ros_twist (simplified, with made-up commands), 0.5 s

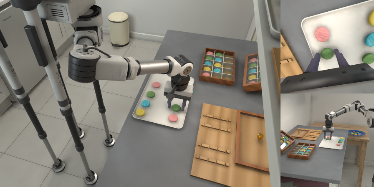R 665 -89 20, 0 0 -100, -100 0 0, 49. Base. Camera 738 -783 758, -24 68 -69, 95 31 -2

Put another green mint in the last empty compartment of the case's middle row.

twist: {linear: {x: 0.000, y: -0.001, z: 0.002}, angular: {x: 0.00, y: 0.00, z: 0.00}}
gripper: {position: 0.038}
cmd_vel: {linear: {x: 0.000, y: 0.000}, angular: {z: 0.000}}
